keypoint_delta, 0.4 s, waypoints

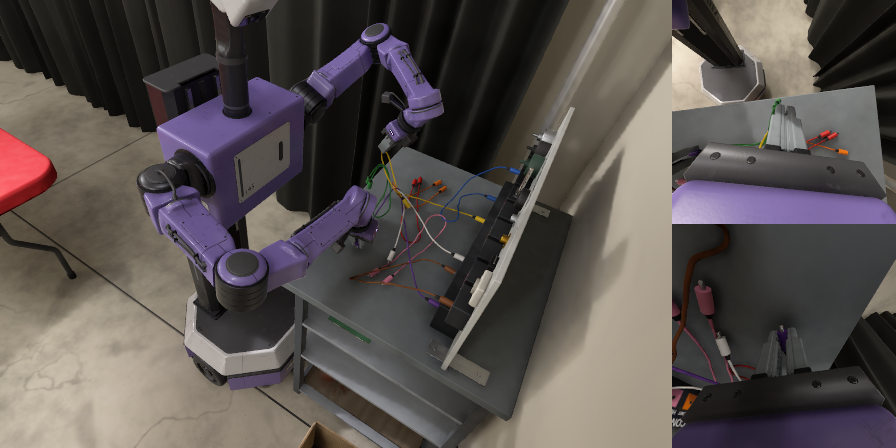R 135 841 752, 14 94 31, -91 0 42, 12. L 200 684 985, -31 88 36, 76 0 65, 2. Base. Camera 1674, 6 72 69, 100 -8 0

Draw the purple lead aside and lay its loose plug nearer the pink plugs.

R455488450498500497524500491 L499500500498499497504499503 B500500500
